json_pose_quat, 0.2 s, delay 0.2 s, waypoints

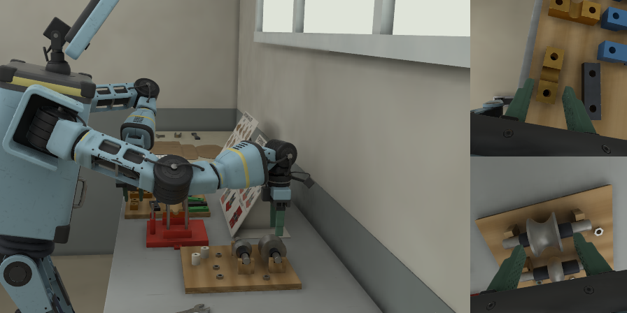R 600 -344 124, -1 -1 -100, -15 -99 2, 66. L 271 227 61, 9 49 -87, 99 -16 1, 40. Base. Camera 70 -1742 648, 27 94 -22, 96 -27 3
{"right": {"position": [0.600, -0.344, 0.124], "rotation": [0.007, 0.997, -0.077, -0.006], "gripper": 0.066}, "left": {"position": [0.271, 0.227, 0.061], "rotation": [0.162, -0.737, -0.626, -0.197], "gripper": 0.040}, "base": [0.000, 0.000, 0.000]}

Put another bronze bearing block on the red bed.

{"right": {"position": [0.601, -0.345, 0.124], "rotation": [0.008, 0.997, -0.076, -0.006]}, "left": {"position": [0.273, 0.227, 0.033]}}
